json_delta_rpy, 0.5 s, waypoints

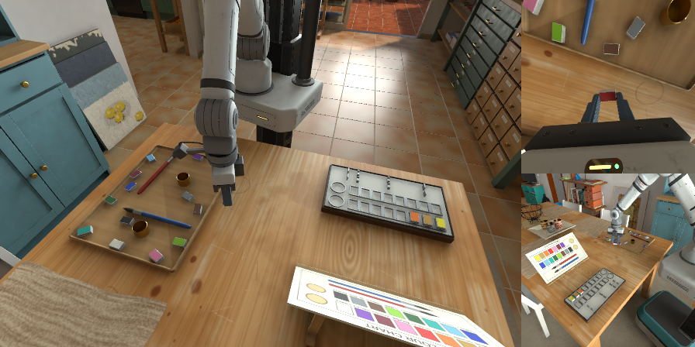R 533 228 71, 0 3 -100, -80 -61 -2, 29. Camera 866 519 574, -62 -36 -70, -52 86 1

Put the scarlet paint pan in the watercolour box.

{"arm": {"position": {"x": -90.7, "y": 173.2, "z": 0.0}, "rotation": {"roll": 3.9, "pitch": 0.4, "yaw": -9.6}, "grip": 0.25}}
